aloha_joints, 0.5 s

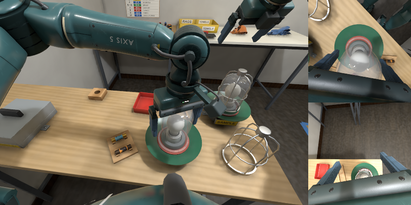R joints 95 34 -58 79 -110 98 26, 609 -206 273, 51 10 -85, 21 -98 2, 110. L joints 111 13 -96 107 -70 83 -61, 346 -16 116, -1 1 -100, -46 89 1, 110. Torso joints 331. Base. Head 7 42. Camera 112 11 405, 74 10 -67, 13 -99 0
[1.938, 0.233, -1.681, 1.869, -1.222, 1.455, -1.068, 1.00, 1.661, 0.595, -1.019, 1.381, -1.918, 1.702, 0.461, 1.00, 0.331, 0.000, 0.000, 0.000, 0.130, 0.734]

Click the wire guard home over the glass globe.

[2.041, 0.233, -1.659, 1.820, -1.107, 1.483, -0.511, 1.00, 1.662, 0.595, -1.019, 1.381, -1.918, 1.702, 0.460, 1.00, 0.331, 0.000, 0.000, 0.000, 0.129, 0.733]
